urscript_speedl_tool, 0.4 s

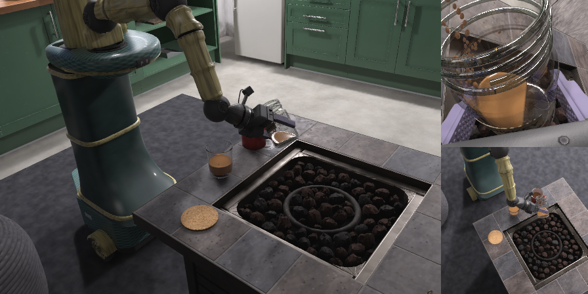R 145 588 1062, 83 50 24, 55 -71 -44, 77. Camera 705, -3 51 86, 100 7 0

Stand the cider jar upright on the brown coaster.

speedl(in_tool([-0.049, 0.024, -0.109, -0.02, -0.02, 0.24]), a=5)
rq_move(100)
